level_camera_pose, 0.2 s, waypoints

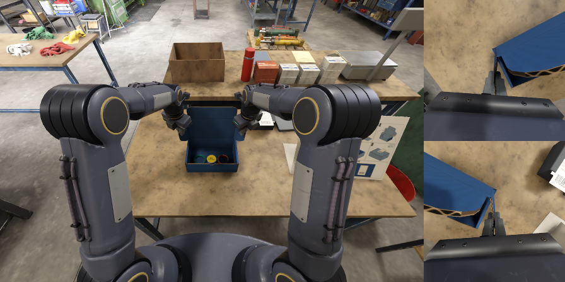R 137 553 512, -3 99 16, 85 -6 52, 2. L -136 552 513, 2 99 16, 85 6 -52, 2. Base. Head 0 50. Camera 737, 0 77 64, 100 0 0
R534638378497599516585494552002 L466638378502599516585506448002 B500500500 E500500

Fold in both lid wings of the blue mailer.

R528641373500596528600499504000 L472641373500596528600501496000 B500501500 E499499
